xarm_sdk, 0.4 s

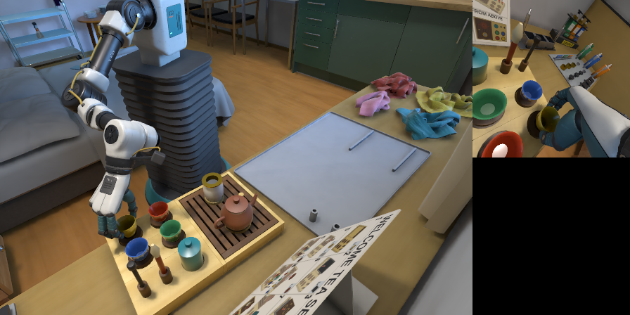R 406 -672 90, 0 -1 -100, 15 -99 1, 42, tips 15 18 124, 24 75 125, 6 74 125, -10 42 56, -22 42 51. Base. Camera 868 -886 631, -40 66 -63, 87 49 -4
arm.set_servo_cartesian([406.2, -671.8, 90.0, 179.3, 0.0, 8.8])
arm.set_gripper_position(371)
arm.move_thumb(15.2, 17.6, 124.1)
arm.move_index(23.7, 74.8, 125.1)
arm.move_middle(5.9, 74.2, 125.2)
arm.move_ring(-10.0, 42.2, 56.3)
arm.move_little(-21.7, 41.5, 51.5)
base.move(0.0, 0.0, 0.0)

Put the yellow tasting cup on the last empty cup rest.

arm.set_servo_cartesian([406.1, -672.2, 79.0, 179.0, -0.3, 8.8])
arm.set_gripper_position(240)
arm.move_thumb(16.0, 29.1, 122.3)
arm.move_index(22.9, 68.1, 124.1)
arm.move_middle(5.9, 68.7, 124.0)
arm.move_ring(-10.5, 41.7, 56.8)
arm.move_little(-21.1, 40.7, 52.1)
